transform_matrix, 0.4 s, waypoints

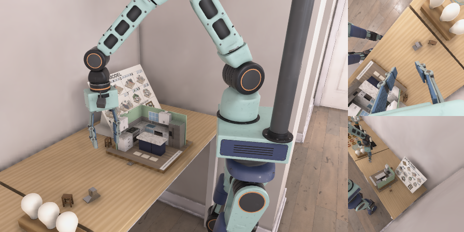R 478 125 192, 0 0 -100, 79 62 0, 62. Base. Camera 125 918 662, 13 -90 -41, -99 -15 1
matrix: -0.618 0.786 -0.003 0.478 0.786 0.618 0.000 0.125 0.002 -0.002 -1.000 0.192; gripper: 0.062
base: 0.000 0.000 0.000

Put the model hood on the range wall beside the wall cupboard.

matrix: -0.821 0.571 0.002 0.511 0.571 0.821 0.007 0.202 0.002 0.006 -1.000 0.124; gripper: 0.061
